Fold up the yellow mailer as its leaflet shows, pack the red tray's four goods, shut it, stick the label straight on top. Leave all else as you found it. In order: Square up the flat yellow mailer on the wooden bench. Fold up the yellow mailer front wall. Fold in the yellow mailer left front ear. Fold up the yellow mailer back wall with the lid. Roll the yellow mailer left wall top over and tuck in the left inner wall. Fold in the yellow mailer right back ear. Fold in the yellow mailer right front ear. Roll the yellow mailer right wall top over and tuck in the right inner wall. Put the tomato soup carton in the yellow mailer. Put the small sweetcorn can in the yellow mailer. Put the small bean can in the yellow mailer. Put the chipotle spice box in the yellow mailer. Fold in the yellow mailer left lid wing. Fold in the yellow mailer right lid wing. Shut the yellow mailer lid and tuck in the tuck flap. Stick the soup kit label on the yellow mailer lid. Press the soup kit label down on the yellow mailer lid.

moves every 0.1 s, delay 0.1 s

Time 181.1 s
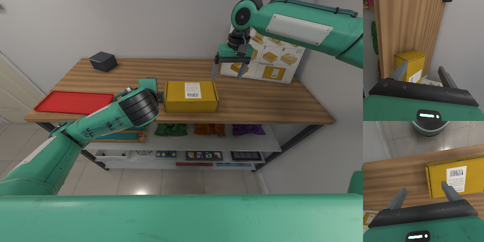C552 R552581371499600499400499497106e623534315 L474582353498552586500414552093e399605314 E500552

R537485502 L466483499487499500500e466464497
R523490501500501499500 L479489499491500500500e480480497
L493496499
hold
hold
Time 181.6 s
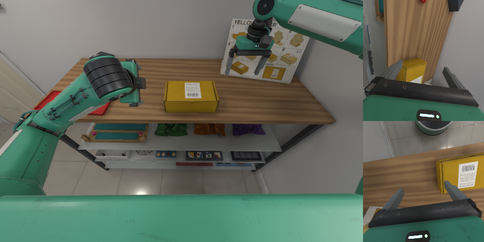C552 R564577372499600499400499498110e630533309 L463576353499565576499424565110e385590313 E500552

R500499498
hold
R500499499
L500499498
hold
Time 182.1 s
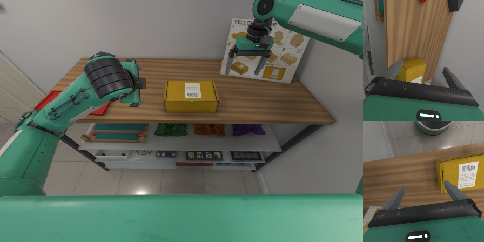C552 R564577372500600499400500498110e630533309 L463576353498565576499424565110e385590314 E500552

hold
hold
hold
hold
hold
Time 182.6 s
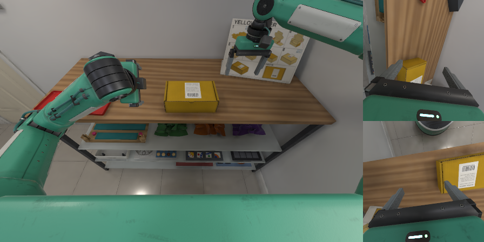C552 R564577372500600499400500498110e630533309 L463576353498565576499424564110e386590314 E500552

hold
hold
hold
hold
hold
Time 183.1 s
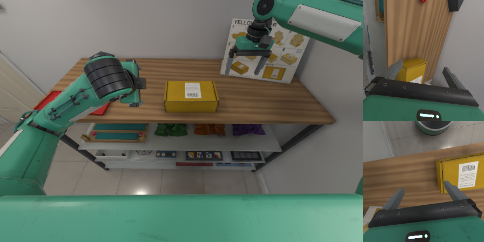C552 R564577372500600499400500498110e630533309 L463576353498565576499424564110e386590314 E500552

done
